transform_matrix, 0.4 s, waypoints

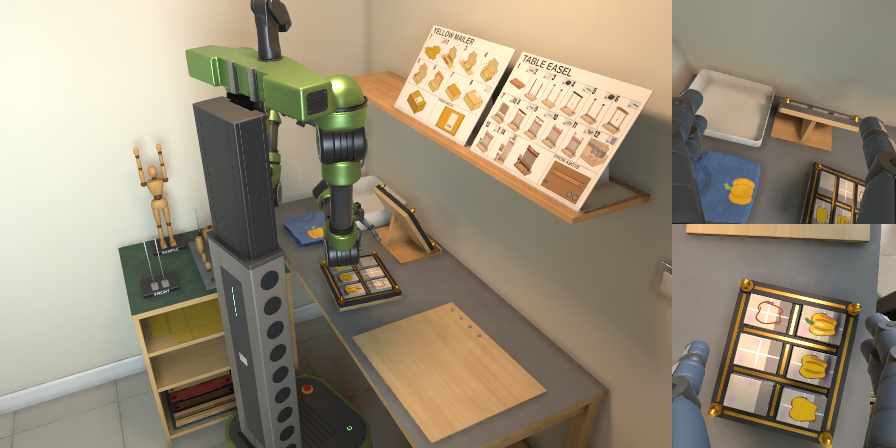R 343 -3 194, -7 -51 -86, -99 10 2, 126, tips 0 -74 145, 12 74 146, -12 74 146. L 474 324 516, 81 -18 -55, -14 -98 11, 126, tips 0 75 145, 12 -74 147, -12 -74 147. Base. Camera -790 -1274 1268, 54 67 -50, 77 -64 -3
right matrix: -0.080 -0.995 -0.066 0.343 -0.856 0.102 -0.507 -0.003 0.511 0.016 -0.860 0.194; gripper: 0.126; thumb: 0.000 -0.074 0.145; index: 0.012 0.074 0.146; middle: -0.012 0.074 0.146
left matrix: 0.561 -0.144 0.815 0.474 0.010 -0.983 -0.182 0.324 0.828 0.110 -0.550 0.516; gripper: 0.126; thumb: 0.000 0.075 0.145; index: 0.012 -0.074 0.147; middle: -0.012 -0.074 0.147
base: 0.000 0.000 0.000

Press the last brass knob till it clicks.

right matrix: -0.086 -0.994 -0.074 0.339 -0.844 0.112 -0.524 -0.005 0.529 0.018 -0.849 0.195; thumb: 0.000 -0.075 0.145
left matrix: 0.560 -0.145 0.816 0.474 0.010 -0.983 -0.181 0.324 0.828 0.110 -0.550 0.516
